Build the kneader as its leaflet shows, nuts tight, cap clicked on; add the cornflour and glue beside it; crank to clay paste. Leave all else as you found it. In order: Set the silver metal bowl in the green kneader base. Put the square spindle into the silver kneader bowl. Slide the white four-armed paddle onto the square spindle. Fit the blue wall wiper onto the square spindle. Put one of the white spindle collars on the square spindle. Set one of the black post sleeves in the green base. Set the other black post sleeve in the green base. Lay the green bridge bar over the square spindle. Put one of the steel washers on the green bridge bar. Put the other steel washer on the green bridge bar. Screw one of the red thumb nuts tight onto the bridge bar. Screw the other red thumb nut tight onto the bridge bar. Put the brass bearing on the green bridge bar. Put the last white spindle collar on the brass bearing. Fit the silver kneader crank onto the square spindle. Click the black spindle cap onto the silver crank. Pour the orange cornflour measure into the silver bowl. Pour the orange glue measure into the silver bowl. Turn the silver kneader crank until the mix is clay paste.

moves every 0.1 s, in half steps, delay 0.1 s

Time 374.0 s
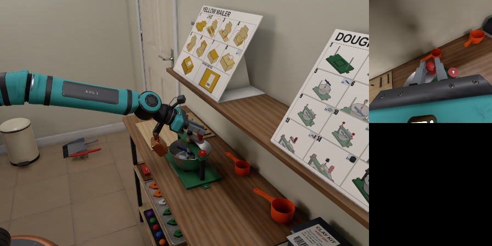C526 R511634491586550511513501401023

R369500517
R381500554
R412500589
R447500616
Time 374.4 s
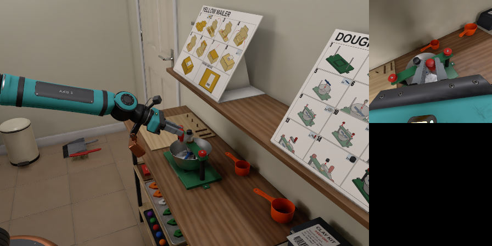C526 R492634496586551510512500401023

R495500629
R537500627
R581502605
R610500574
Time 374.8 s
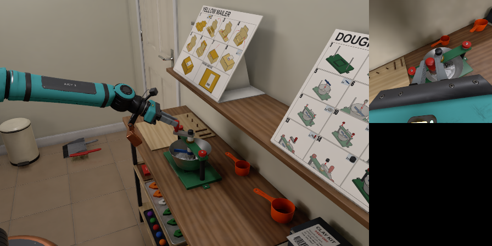C526 R493634516585552510512500401023

R628498534
R632496497
R620496456
R599494420
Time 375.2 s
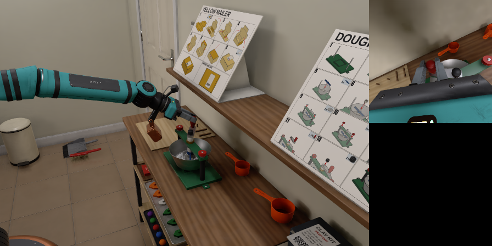C526 R514634519585552511512500401023

R560494390
R522494375
R483496385
R459498408
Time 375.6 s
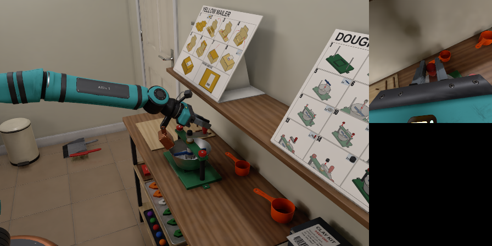C526 R522634502585551512513501401023

R450498439
R456498462
R470498481
hold
